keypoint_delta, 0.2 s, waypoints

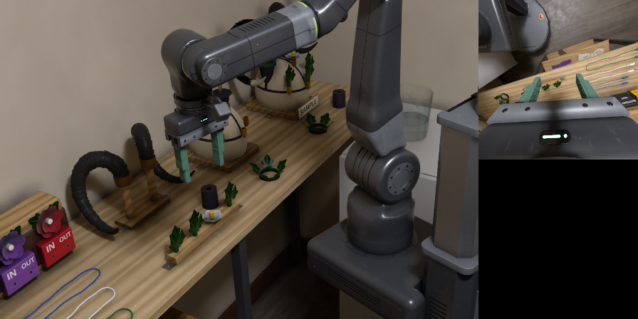R -118 614 1049, 0 100 0, -75 0 -67, 70. Base. Camera 1796, -4 50 87, 100 8 0

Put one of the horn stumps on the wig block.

R541524592495499503502499497 B500501500
